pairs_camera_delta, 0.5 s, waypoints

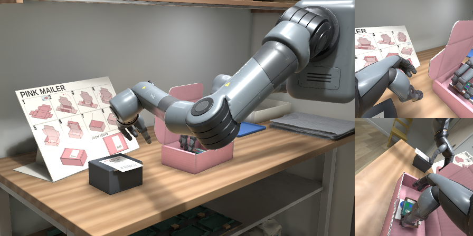R 82 91 1442, -2 97 22, -84 10 -53, 93, tips 17 -8 123, 29 102 125, 6 101 125, -17 102 121. L -112 55 1360, 40 69 60, 55 34 -76, 52, tips 16 -13 124, 27 -81 125, 6 -81 125, -16 -81 121. Base. Camera 1292, 1 -97 -23

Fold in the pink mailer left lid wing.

R: position x=+2 y=+31 z=+1 rotation rx=-0.2 ry=+3.7 rz=+1.2 grip=+1 thumb thumb_x=+0 thumb_y=+0 thumb_z=+0 index index_x=+0 index_y=+0 index_z=+0 middle middle_x=+0 middle_y=+0 middle_z=+0 ring ring_x=+0 ring_y=+0 ring_z=+0 | L: position x=-34 y=-18 z=+55 rotation rx=+9.1 ry=-10.5 rz=-7.5 grip=+1 thumb thumb_x=+0 thumb_y=+0 thumb_z=+0 index index_x=+0 index_y=+0 index_z=+0 ring ring_x=+0 ring_y=+0 ring_z=+0 | base forward=+0 left=+0 turn_left=+0.0
